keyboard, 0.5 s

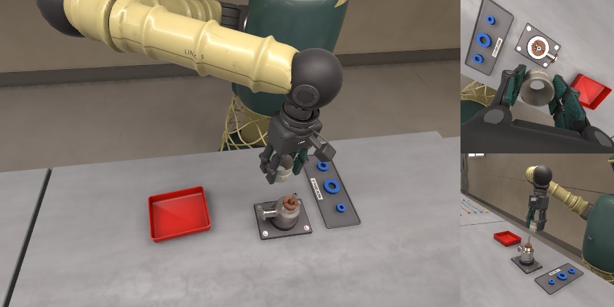R 129 459 298, 0 100 -2, -92 0 -39, 52. Base. Camera 1498, 3 81 59, 100 -4 0

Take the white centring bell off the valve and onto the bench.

> a50 f69 w69 e39 l1 x10
